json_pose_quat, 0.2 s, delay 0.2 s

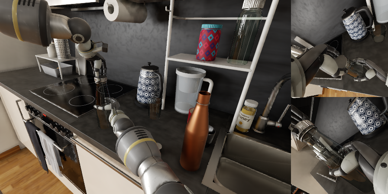R 549 392 118, -17 99 0, 99 17 1, 61, tips 13 2 104, 18 76 105, 4 76 105, -10 76 102, -23 82 89. L 550 382 240, 0 0 -100, -89 -46 0, 41, tips 15 -15 104, 17 -69 106, 3 -69 105, -11 -61 102, -23 -64 92. Camera 163 -94 433, 76 50 -43, 56 -83 3
{"right": {"position": [0.549, 0.392, 0.118], "rotation": [0.538, -0.454, -0.542, -0.459], "gripper": 0.061, "thumb": [0.013, 0.002, 0.104], "index": [0.018, 0.076, 0.105], "middle": [0.004, 0.076, 0.105], "ring": [-0.010, 0.076, 0.102], "little": [-0.023, 0.082, 0.089]}, "left": {"position": [0.550, 0.382, 0.240], "rotation": [0.002, 0.854, -0.521, 0.000], "gripper": 0.041, "thumb": [0.015, -0.015, 0.104], "index": [0.017, -0.069, 0.106], "middle": [0.003, -0.069, 0.105], "ring": [-0.011, -0.061, 0.102], "little": [-0.023, -0.064, 0.092]}}

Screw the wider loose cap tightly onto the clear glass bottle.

{"right": {"position": [0.550, 0.391, 0.112], "rotation": [0.539, -0.458, -0.540, -0.456], "gripper": 0.046, "thumb": [0.010, 0.045, 0.095], "index": [0.017, 0.053, 0.104], "middle": [0.004, 0.065, 0.103], "ring": [-0.009, 0.069, 0.102], "little": [-0.024, 0.080, 0.090]}, "left": {"position": [0.551, 0.384, 0.239], "rotation": [0.002, 0.613, -0.790, -0.003], "gripper": 0.027, "thumb": [0.017, -0.055, 0.087], "index": [0.017, -0.044, 0.100], "middle": [0.004, -0.053, 0.101], "ring": [-0.010, -0.061, 0.102]}}
